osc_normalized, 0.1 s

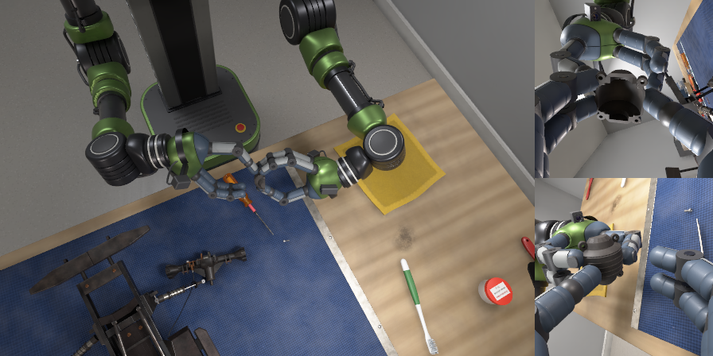R 640 -69 130, 60 70 -40, 22 -62 -76, 37, tips 0 -26 145, 12 28 147, -12 28 147. L 656 -34 130, -38 -92 10, 47 -28 -84, 29, tips 0 21 143, 12 -24 146, -12 -25 146. Camera 847 -165 722, -30 21 -93, 44 90 6

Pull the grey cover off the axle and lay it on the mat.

[-0.004, 0.003, 0.002, 0.020, 0.022, -0.013, 0.40, 0.000, 0.000, 0.000, 0.000, 0.000, 0.000, 0.000, 0.000, 0.000, 0.000, 0.000, 0.000, 0.000, 0.000, 0.000, 0.78, 0.000, 0.009, 0.006, 0.000, 0.000, 0.000, 0.000, 0.005, -0.007]
